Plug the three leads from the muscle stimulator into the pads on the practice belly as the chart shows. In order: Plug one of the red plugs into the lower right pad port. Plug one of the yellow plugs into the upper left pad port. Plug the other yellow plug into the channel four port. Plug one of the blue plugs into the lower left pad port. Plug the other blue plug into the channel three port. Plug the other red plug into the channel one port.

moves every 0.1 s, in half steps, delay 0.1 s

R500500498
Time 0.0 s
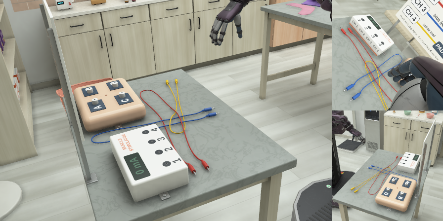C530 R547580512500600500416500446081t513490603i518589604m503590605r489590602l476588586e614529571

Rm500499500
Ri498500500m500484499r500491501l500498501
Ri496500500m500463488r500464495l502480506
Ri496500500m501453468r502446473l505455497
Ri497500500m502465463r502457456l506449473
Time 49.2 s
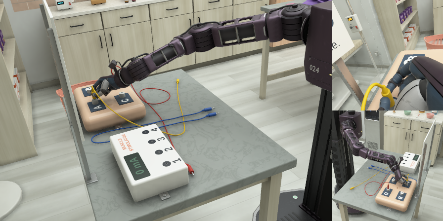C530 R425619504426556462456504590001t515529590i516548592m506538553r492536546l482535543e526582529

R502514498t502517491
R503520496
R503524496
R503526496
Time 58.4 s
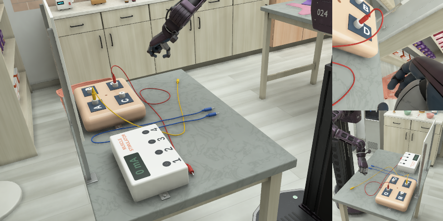C530 R488609555507595530404498528013t515521590i514558592m506537562r492534555l482533550e557533568

R547562536534478491500
R545566534535478496500
R543568533535478500500
R541568533532480501500
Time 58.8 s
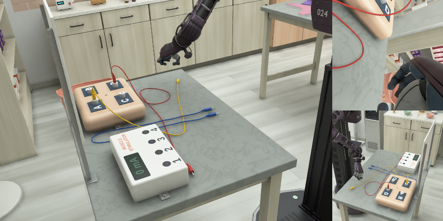C530 R497622563504585552401497513013t515521590i514558592m506537562r492534555l482533550e556536567

R538560529528482501500
R529544519522486500500
R520528513516490501500
R509514506
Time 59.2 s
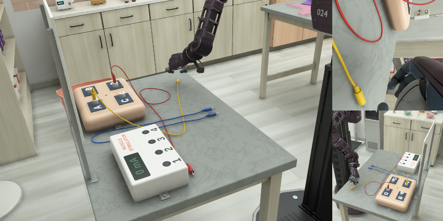C530 R503631568498576565400496502013t515521590i514558592m506537562r492534555l482533550e554541565

hold
hold
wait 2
R500508500500504500500e487504490
R498518502500508500500
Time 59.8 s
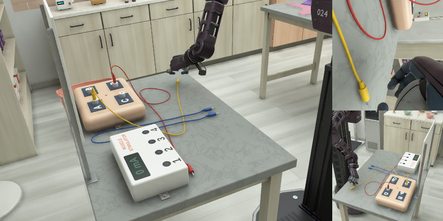C530 R503632569498575566400496501013t515521590i514558592m506537562r492534555l482533550e553541565

R493528503500512500500
R493534503500512500500
R496534501500510500500
R498528500
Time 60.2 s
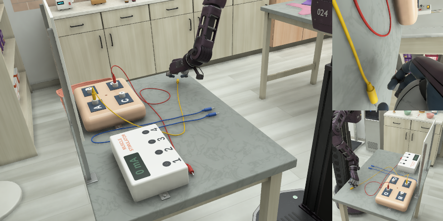C530 R502638570502575566400496509013t515521590i514558592m506537562r492534555l482533550e549546560

R502520498
R502512498
R502506498
R500502498
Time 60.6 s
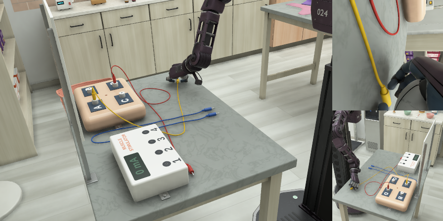C530 R502641570503576565401496510013t515521590i514558592m506537562r492534555l482533550e548548559

hold
Rt500500501
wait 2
R502498498
R503496496t501505500i501495500
hold
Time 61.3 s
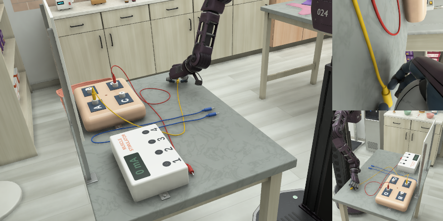C530 R502641569503576565401496510012t514522591i514557592m506537562r492534555l482533550e548548559

Ri501495500
Ri500495500
Rt500501500i500495500
Rt500501500i501495500
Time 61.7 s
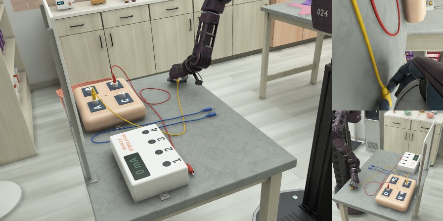C530 R502641569503576565401496510004t515527591i515550592m506537562r492534555l482533550e548548559

Rt500502500i501495500
Rt500501499i500498499
Rt501507496i501493495m500500498r500500498l500500498
Rt501512493i502488491m500500497
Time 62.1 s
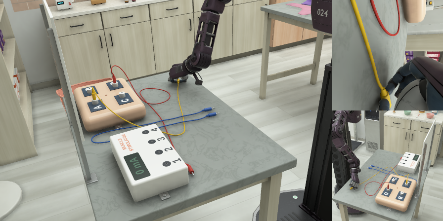C530 R502641569503576565401496510003t515527590i515547592m506537562r492534555l482533550e548548559

Rt502514492i503487491r500500497l501500498
R500494498t502515492i503486491m500500497l501500498
R500488498t502515493i502485491r500500498
R502478498m500500497r500500498l500500498
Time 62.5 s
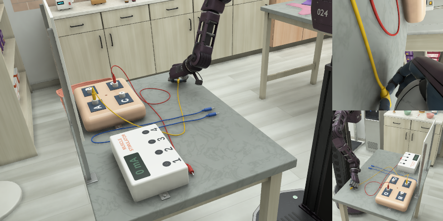C530 R502640569503575566401496510002t515527590i515547592m506537558r492534552l483533547e548547559

R506468499t502515492r500500498l500500498
R512456498
R519450497m500500498r500500498l500500498
R519456497
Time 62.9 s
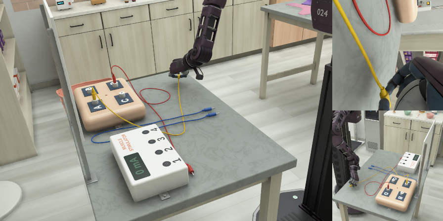C530 R504633569503576565401496510002t515527591i516547592m506537556r492534550l482533545e552542563

R514466498
R508480499m500500498r500501499l500501499
hold
hold
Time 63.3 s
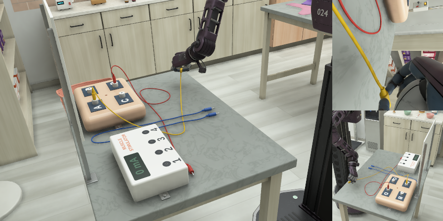C530 R506629569503576565401496510002t515527591i516547592m506537553r492534548l482534543e554539566

R500500498m500501499r499501499l500501499
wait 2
R498496489496500499500
R495492479492498499500
R490486460482498499500
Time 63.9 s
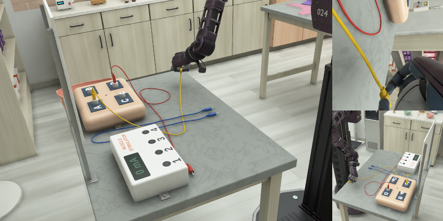C530 R506628567503577564401496510003t515527591i516547592m506538552r491535547l482535543e555539566

R485482443474498500500
R481476428465498500500
R480474422462496500500
R479474419459496501500
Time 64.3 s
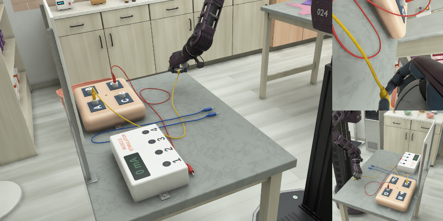C530 R502625554502589546400498509003t515527591i516547592m506538552r491535547l482535543e556536567

R477476419459496501500
R477476419460496499500
R477476415460496499500
R476478411462498500500
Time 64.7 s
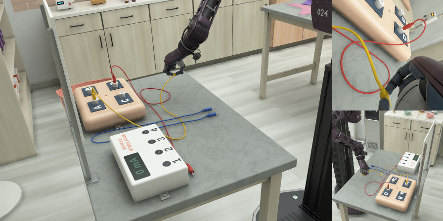C530 R497620538501598521400500506003t515527591i516547592m506538552r491535547l482535543e556535567

R475482405461498502500
R472486398461496502500
R471488394461496502500
R471488390460498499500e462510470
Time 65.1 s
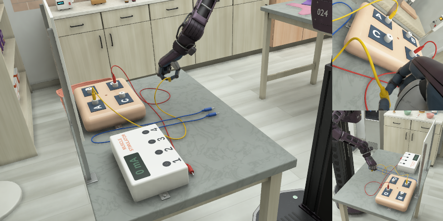C530 R492618518500600495400500504003t515527591i516547592m506538552r491535547l482535543e551537564

R470488390459498501500e461512465
R471488392461498502500
R471492392461498502500
R471490390461498502500
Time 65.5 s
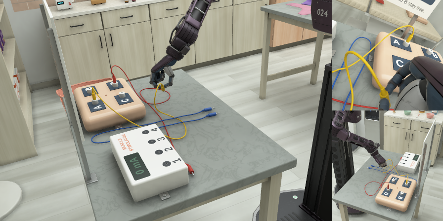C530 R486615496500595469400501503003t515527591i516547592m506538552r491535547l482535543e544540557

R471492392461496502500
R474494396461496502500
R475498405464498500500
R478500413467498501500
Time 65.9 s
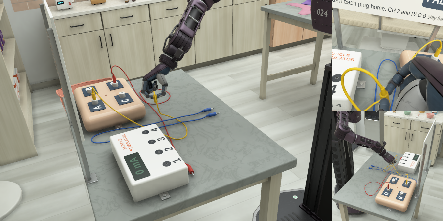C530 R480614475500584446400501501003t515527591i516547592m506538552r491535547l482535543e538547548

R480504422469498501500
R481508428471498501500
R483510430471500501500
R484508435474500500500
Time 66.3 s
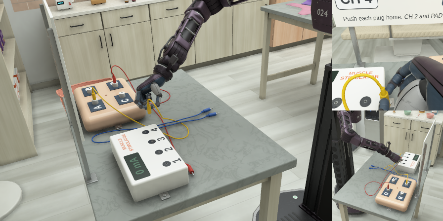C530 R476615460501572430400501499003t515527591i516547592m506538552r491535547l482535543e535555539

R487508441476500500500
R489504458482500501500
R494504473488500500500
R498500488
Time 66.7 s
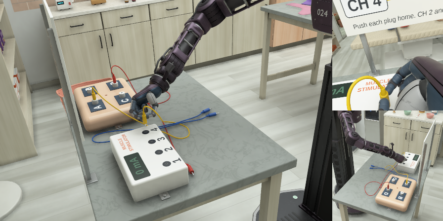C530 R473616451502562422400501499003t515527591i516547592m506538552r491535547l482535543e535562533

hold
R502500498500500502500
hold
hold
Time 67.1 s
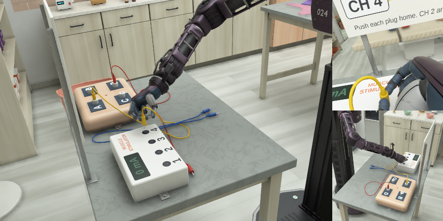C530 R473616450501561421400500498003t515527591i516547592m506538552r491535547l482535543e535563532

hold
hold
R502500502506500503500
R501504504509500506500
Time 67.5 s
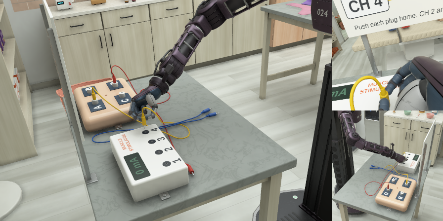C530 R473617450501562421400500498003t515527591i516547592m506538552r491535547l482535543e535563532

R501510504511500506500
R504518503507500505500
R502520500
R502518500
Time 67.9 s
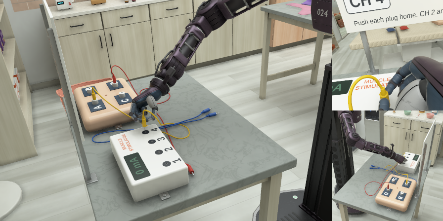C530 R473620451499566425400497498003t515527591i516547592m506538552r491535547l482535543e536565532

R502512500
R502510500
R502506498
hold
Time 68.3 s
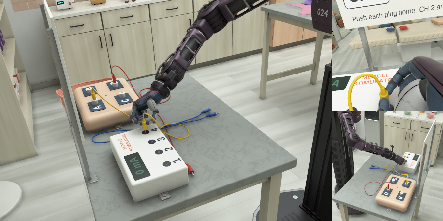C530 R473622452499566425400496498003t516527591i516547592m506538552r491535547l482535543e536566531

hold
R503506496501500504500t502518490i504483487r500501499
R504508499499500506500t502519489i504483486
R504512499499500506500t502520489i505481486
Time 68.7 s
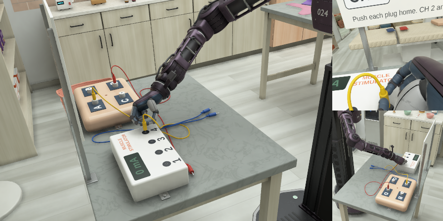C530 R473622451497566425400494498003t516527591i515547592m506538552r491536547l482535543e537568531

R502514500i504481486
R500514498t501521488
R500514498
hold
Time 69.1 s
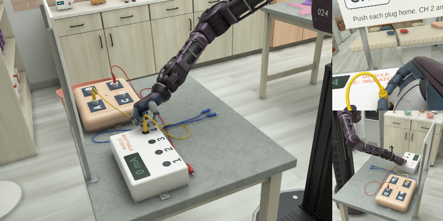C530 R473623452496565424400493498003t517527591i516547592m506538552r491536547l482535543e538570530

R500512498
hold
hold
hold
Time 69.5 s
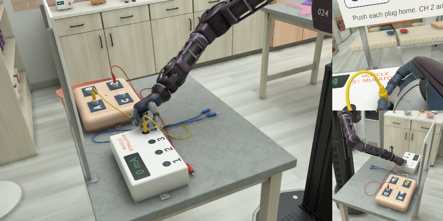C530 R473624452496565424400493498003t517527591i516547592m506538552r491536547l482535543e538570530

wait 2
R502510498
R502514498
R500518500
R500522500
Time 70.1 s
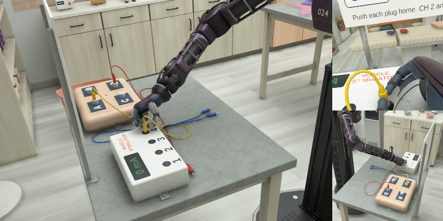C530 R473624452496565424400493498003t517527591i516546592m506538552r491536547l482535543e539571530

R500522498
R500516498
R502504498
R503492496
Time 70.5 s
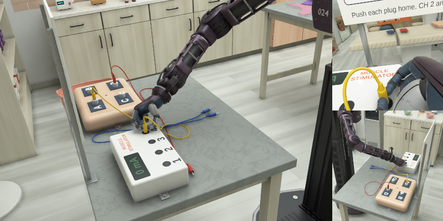C530 R473626452497565424400493498003t517527591i516546592m506538552r491536547l482535543e539571530

R503490496
hold
R502492498
hold
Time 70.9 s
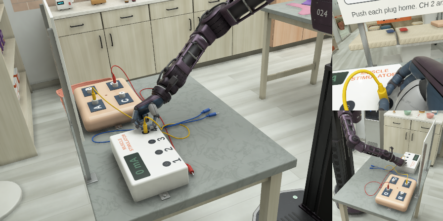C530 R473625452497566425400493499002t515528591i516547593m506538552r491536547l482535543e539571530

hold
R502498498
R502502498t502516491i503485489
Rt501506497i501494497
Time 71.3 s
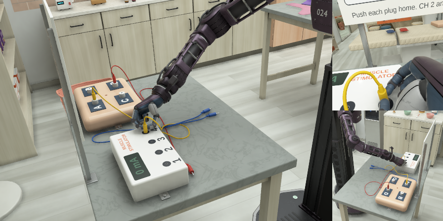C530 R473625452497565424400493498002t514528591i516547593m506538552r491536547l482535543e539571530

Rt500499500i500501500
Rt500496500i500503500
Rt500494500i500506500
Rt500489501i499512499m500499504r500499503l500499503
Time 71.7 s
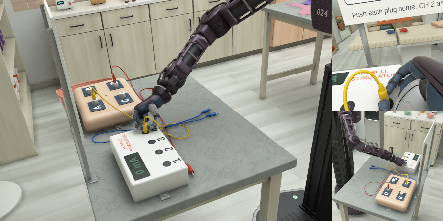C530 R473625452497565424400493498007t514524591i516550593m506538552r491536547l482535543e539571530

Rt500496500i499509499m500498506
Rt500500499i499505499m500499507r500498506l500498505
Rm500500505r500500504l500499502
R501496504i499499499m500500504r500500503l500500501
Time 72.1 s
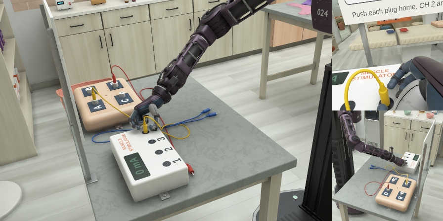C530 R473625452497565424400493498014t514521591i515558592m506537560r492534552l481533547e539571530

R502490512i500499500r500500502l501500501
R502482525
R504474535r500500502
R504466551l500500501
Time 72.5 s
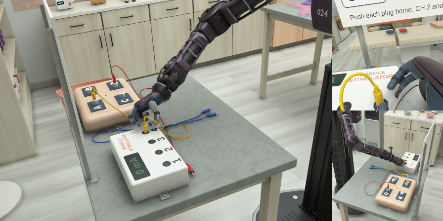C530 R473622456496566425400493499013t514521590i514557592m506536562r492534554l482533548e539568534

R504458561r500500501l500500501
R505454570l500500501
R505454570l500500501
R505462558
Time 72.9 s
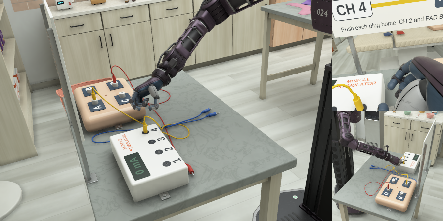C530 R474614469496566425400493499013t514521590i515557592m506536562r492534555l482533549e541560545

R504474537
R503486517
hold
hold
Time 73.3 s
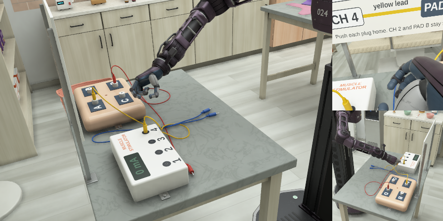C530 R474611474497565424400493499013t514521590i515557592m506536562r492534555l482533549e542556549

hold
hold
R502504488502500498500
R502512476507502497500
R502522454511506494500e473500465
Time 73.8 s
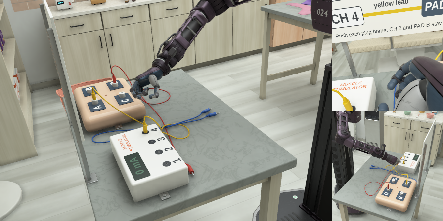C530 R474612472497567426400494499013t514521590i515557592m506536562r492534555l482533549e541556548

R502530439515508492500
R499532431515508492500
R501532433513506492500
R501528445
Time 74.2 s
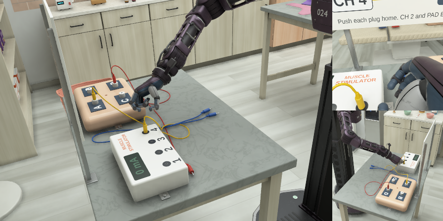C530 R474618460498573432400500503013t514521590i515557592m506536562r492534555l482533549e535558538

R501522456504502499500
R502520466502502500500
R501514470
R502510478
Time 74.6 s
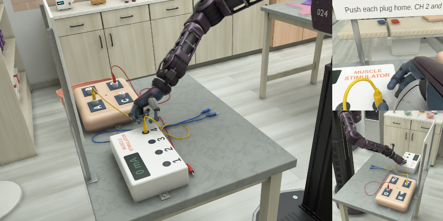C530 R473622453497575433400500504013t514521590i515557592m506536562r492534555l482533549e533561531

R503506484
hold
R503500496
R502500498
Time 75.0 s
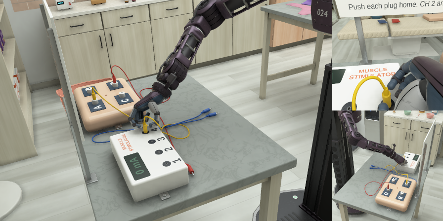C530 R473623451497575433400500504013t514521590i515557592m506536562r492534555l482533549e533563529

Rt500505500i500495500
hold
Ri500495500
Ri501495500
Ri501495500
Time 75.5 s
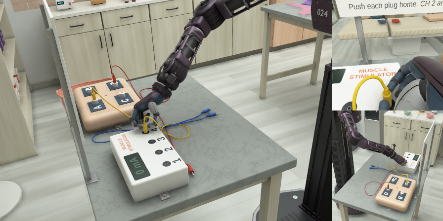C530 R474624451497575433400500504005t514526591i515551592m506536562r492534555l482533550e533563529

Rt500497500i501495500
Rt500499500i500498499
Rt501505497i501494496m500500499r500500499l501500499
Rt501512494i502489492m500500497r500500497l501500498
